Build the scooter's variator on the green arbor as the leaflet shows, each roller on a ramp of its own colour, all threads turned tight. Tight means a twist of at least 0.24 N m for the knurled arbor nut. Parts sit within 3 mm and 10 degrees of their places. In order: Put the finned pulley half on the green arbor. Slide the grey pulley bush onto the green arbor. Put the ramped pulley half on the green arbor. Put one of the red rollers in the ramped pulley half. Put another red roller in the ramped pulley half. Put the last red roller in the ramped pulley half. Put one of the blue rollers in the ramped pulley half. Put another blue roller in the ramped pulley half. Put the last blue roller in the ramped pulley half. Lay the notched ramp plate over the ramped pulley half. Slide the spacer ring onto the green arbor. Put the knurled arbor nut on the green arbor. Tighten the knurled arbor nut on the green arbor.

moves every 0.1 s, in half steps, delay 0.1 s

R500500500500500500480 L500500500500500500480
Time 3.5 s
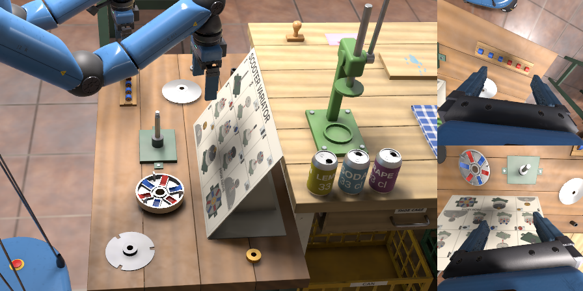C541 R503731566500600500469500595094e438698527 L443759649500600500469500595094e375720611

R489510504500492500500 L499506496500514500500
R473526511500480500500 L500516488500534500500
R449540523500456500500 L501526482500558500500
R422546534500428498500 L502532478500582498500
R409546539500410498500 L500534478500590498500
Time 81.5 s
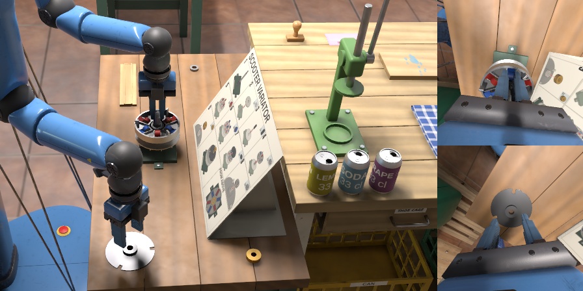C541 R464777484500600500555500583048e397719528 L472771584500600500600500509013e403716624

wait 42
L498500500500500500510
L498500500500500500506
hold
hold
hold
R500512502 L500486502
R500534506 L500464502
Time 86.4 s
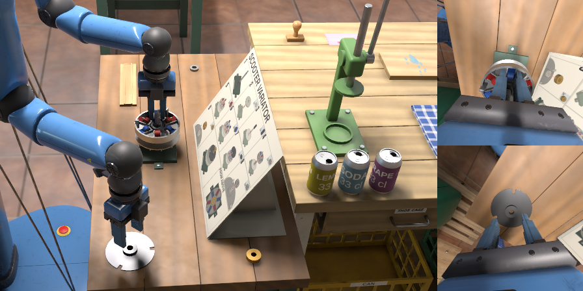C541 R464777484500600500555500583048e397719528 L472771584500600500600500509019e403716624

R500550506 L506460522500492500500
R500554504 L516474554500480500500
R500544504 L524492588500466500500
R500528504 L530504612500454500500
R500512502 L530514622500442500500
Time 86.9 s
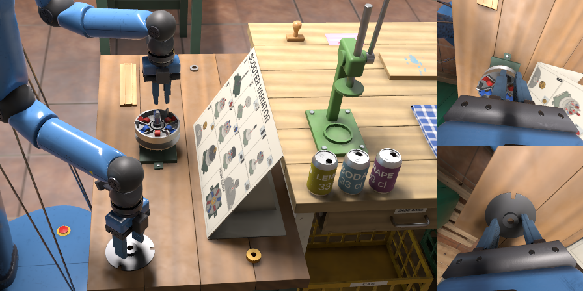C541 R464789485500600500555500583048e397719528 L475764595500600500597500523019e403717627

R500504500 L530518624500434500500
L532520622502430500500
L532522622502428500500
L532522622502428498500
L532524622502428500500
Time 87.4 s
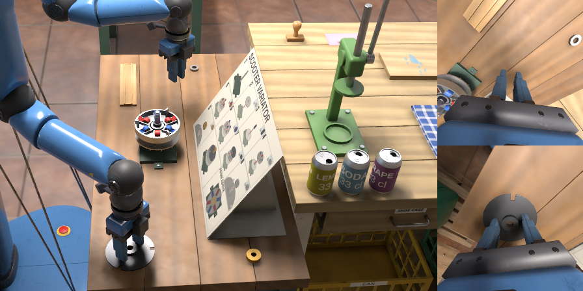C541 R464790485501600500555500583048e397719528 L484769629499600499566501575019e405717634

L534524622502432500500
L534524622502436500500
L530522612502448498500
L524518594502462498500
L516512566502476500500
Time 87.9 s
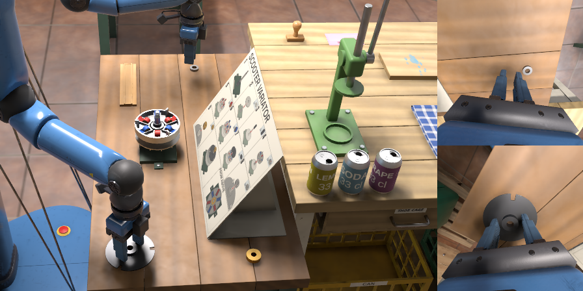C541 R464790485500600500555500583048e397719528 L492775661500600500512500599019e415713643

L512506540502486500500
L506502518
L502500506
L500500502500500498500
L500500500
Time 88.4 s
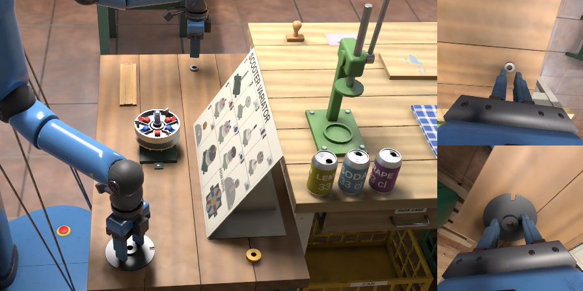C541 R464790485500600500555500583048e397719528 L495777672499600500499500600019e419711647

R500498500500500502460 L500500500500500500523
R500498500500500502460
R500500500500500500460
hold
R500500500500500500460
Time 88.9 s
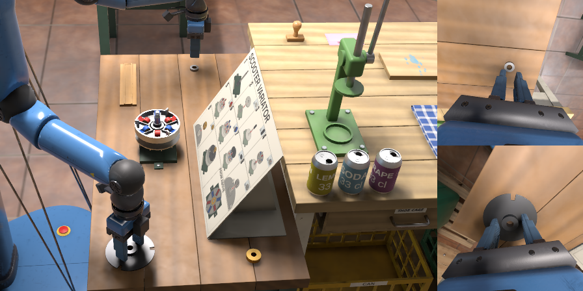C541 R464790485500600500555500583041e398719528 L495778672500600500499500600027e419711647

R500498500500500500490
R500498500500500500490
R500484502500498500490
R500458506500496500500
R502432524500488500500
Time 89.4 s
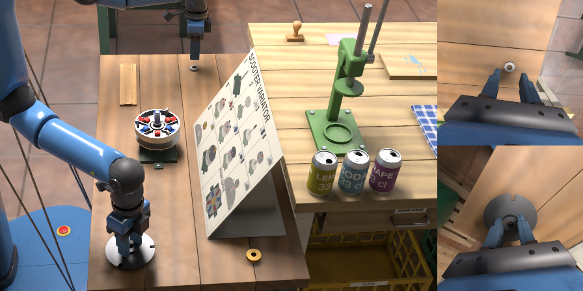C541 R464789485500600500555500584032e397719528 L495777672500600500499500600042e419711647

R504414552500480500500
R508414580500472500500
R510428598502468500500
R510442610502464500500
R512452616502462500500
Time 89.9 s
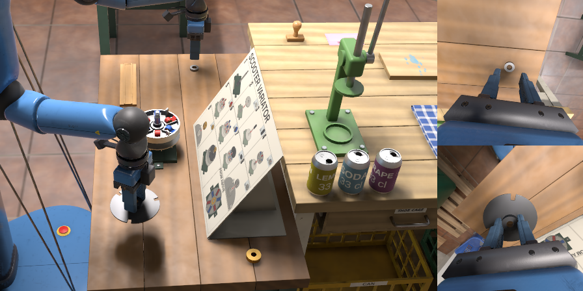C541 R466769501500600499537501593032e392719530 L495777672500600500499500600042e419711647

R512460620502460502500
R512466620502460502500
R512472622502460500500
R512476624502460500500
R512480624502460500500
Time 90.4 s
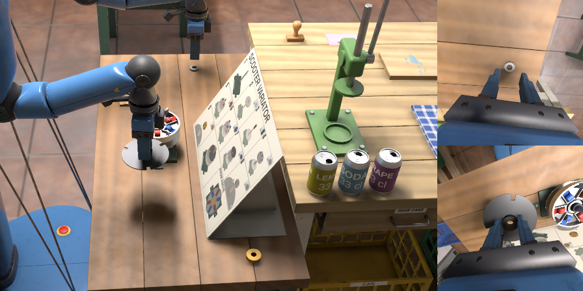C541 R469757537500600499497501600032e392719528 L495777672500600500499500600042e419711647

R514484626502464500500
R512488622502468500500
R512494616502472500500
R510502594502480500500
R506508564502488500500
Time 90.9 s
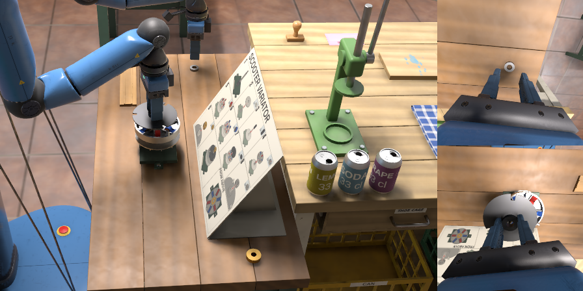C541 R472754566500600499468501595032e404719532 L495778672500600500499500600042e419711647

R504512534502494500500
R502512516
R500508506502498500500
hold
hold
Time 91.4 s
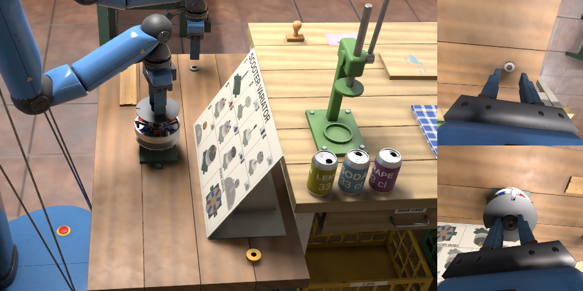C541 R473757576500600500462500593032e407718535 L495777672500600500499500600042e419711647

hold
hold
R498506498500502500500
R498514498500504500500
R500520498
R500522500
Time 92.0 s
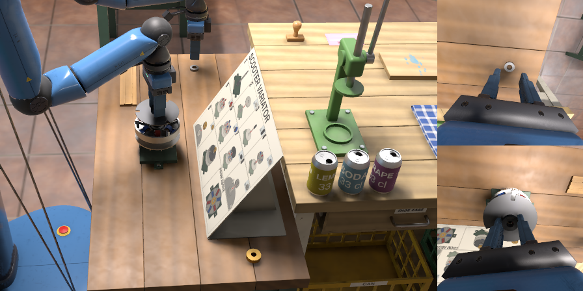C541 R473759576500600500464500593032e406718535 L495778672500600500499500600042e419711647

R498526500
R500528500
R500526500
R500520500
R500512500
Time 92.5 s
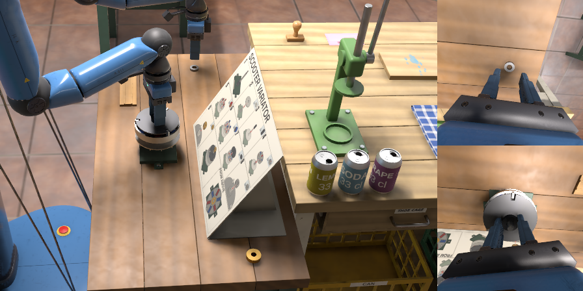C541 R473767576500600500464500593032e405719534 L495778672500600500499500600042e419711647

hold
hold
R500498500
hold
hold
hold
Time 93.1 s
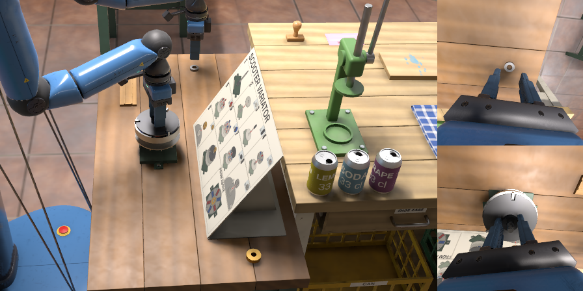C541 R473768576500600500464500593032e405719534 L495778672500600500499500600042e419711647

R500500500500500500516
hold
hold
hold
hold
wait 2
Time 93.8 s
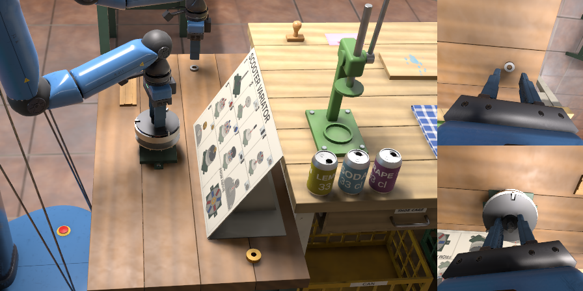C541 R473768576500600500464500593032e405719534 L495778672500600500499500600042e419711647

hold
hold
hold
R500490498 L500508498
R500466498 L500528498
R504442486500500496500 L502544498
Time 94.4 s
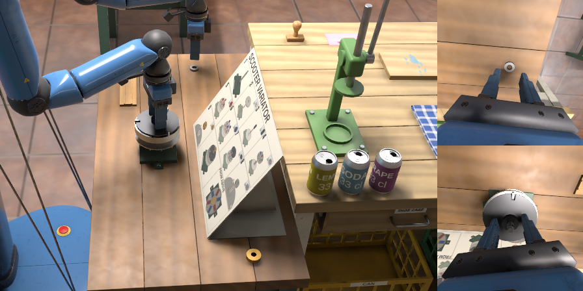C541 R473767575500600500464500593048e405719534 L495778672500600500499500600042e419711647

R508428456502502492500 L502552498
R514432424504502490500 L500546498
R524452396504502488500 L498532498
R532476380504502486500 L498518500
R540492376506502482500 L500508500
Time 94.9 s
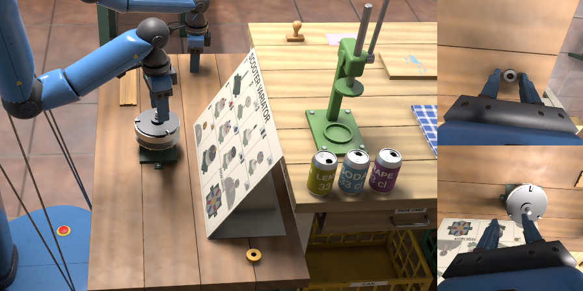C541 R476752564506600503465500594048e402719531 L495790671500600500499500600042e422710648

R546504378506504480500
R550512378504504480500
R556516380504504480500
R560520384506504480500
R564524386506504478500
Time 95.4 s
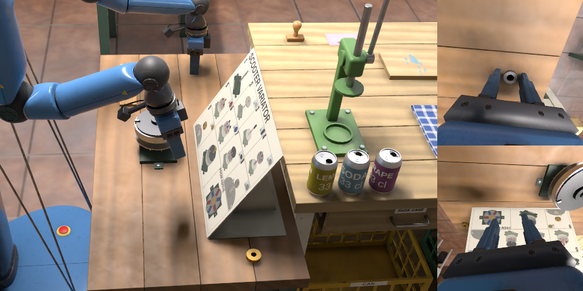C541 R489752528525596509468499595048e399719528 L495791671500600500499500600042e422710648

R568528388504504478500
R572530392504504478500
R576534396504504480500
R580542402504502482500
R584550410504502482500
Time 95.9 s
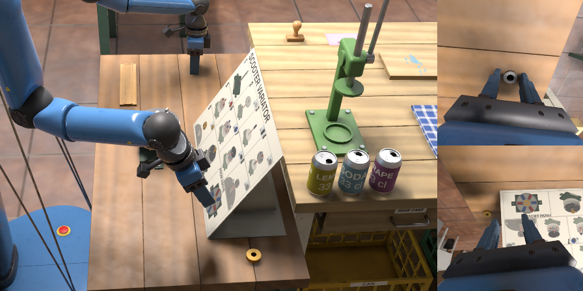C541 R508759498543589514471499596048e411718522 L495791671500600500499500600042e422710648

R582552426502504484500
R570552448500504488500
R550544470500502492500
R530532486
R516520496
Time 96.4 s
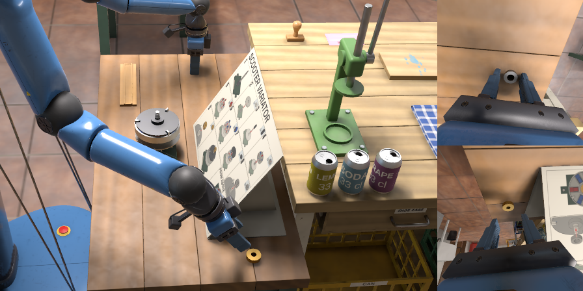C541 R528773481553583516472500596048e428712511 L495791671500600500499500600042e422710648

hold
hold
hold
hold
hold
hold
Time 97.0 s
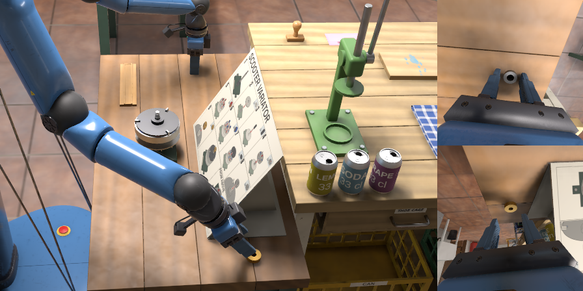C541 R530775481554583515472500596048e430711510 L495791671500600500499500600042e422710648

R498500500 L498498500
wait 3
L500500500500500500460
L500500500500500500460
L500500500500500500460
hold
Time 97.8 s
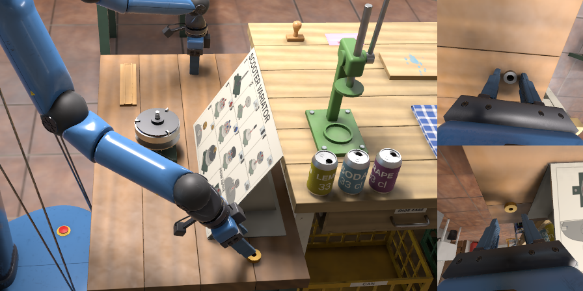C541 R530775481554583515472500596048e430711510 L495791671500600500499500600035e422710648

L500498500500500500472
hold
L498492496
L496476486
L492462464
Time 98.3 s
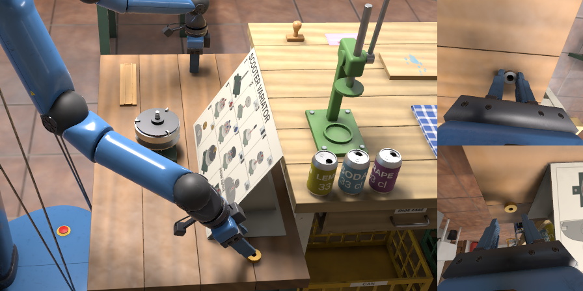C541 R530775481554583515472500596048e430711510 L495790670500600500499500600027e422710648

L482452428500498500500
L476448400
L474450388498498500500
L474452386498496502500
L472456384498496502500
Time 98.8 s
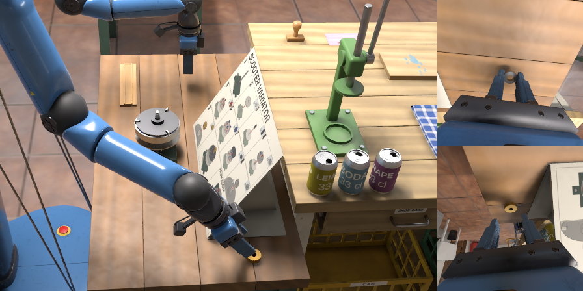C541 R530775481554583515472500596048e430711510 L490777647501600500497500600027e411715640

L472458382498496500500
L472460382500496500500
L472460382500496502500
L474462380498496502500
L474464380498496500500
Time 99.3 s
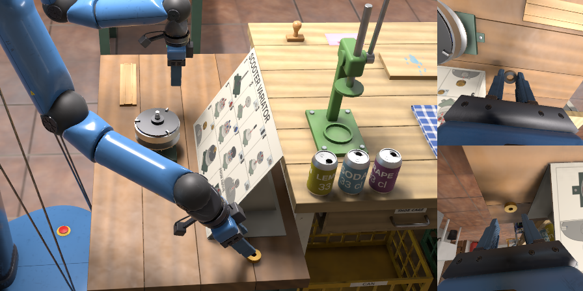C541 R530775481554583515472500596048e430711510 L482765616500600501493499600027e404717632

L472464380498496500500
L472468382498496502500
L474474386498496502500
L478482400
L484494428
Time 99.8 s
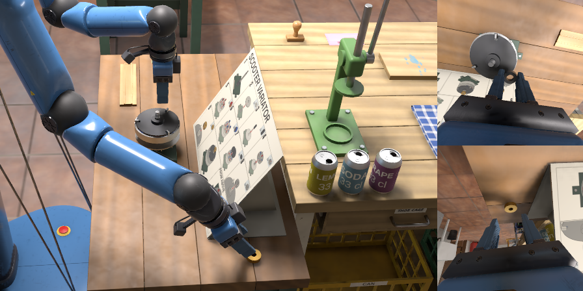C541 R530775481554583515472500596048e430711510 L475757584500600500490500599027e407715623

L490502456
L494508478
L498508492
L500504498
hold
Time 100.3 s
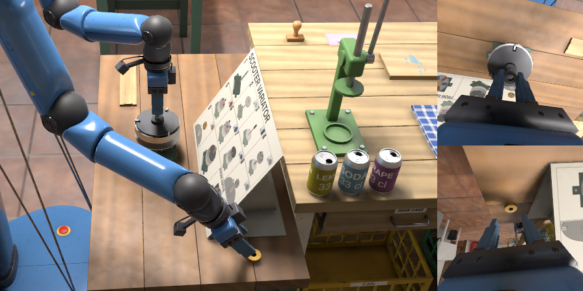C541 R530775481554583515472500596048e430711510 L473758576500600500490500599027e408714619

hold
hold
hold
L498508500
L498516500
L498520500
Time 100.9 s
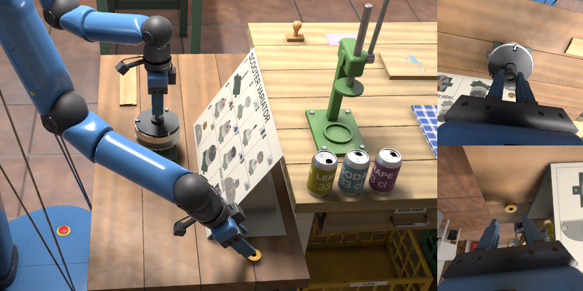C541 R530775481554583515472500596048e430711510 L473759575500600500490500599027e408714619

L500522500
L500522500
L500520500
L500512500
hold
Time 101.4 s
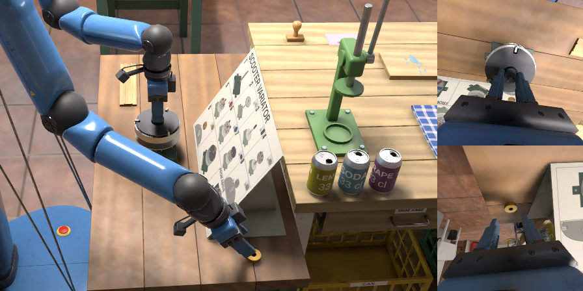C541 R530775481554583515472500596048e430711510 L473764575500600500490500599027e407715620

hold
L498500500500498500525
hold
hold
hold
hold
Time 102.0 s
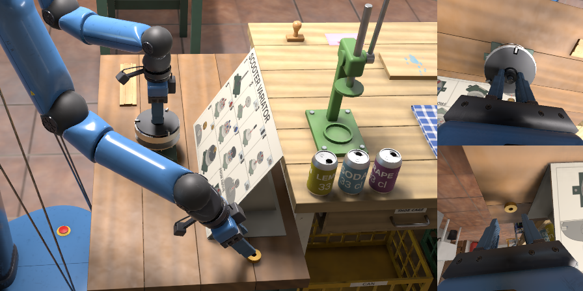C541 R530775481554583515472500596048e430711510 L473765576500600500489500599027e407715620

L500498500
hold
hold
R502502500 L500496500
R516518506 L500478502500502500500
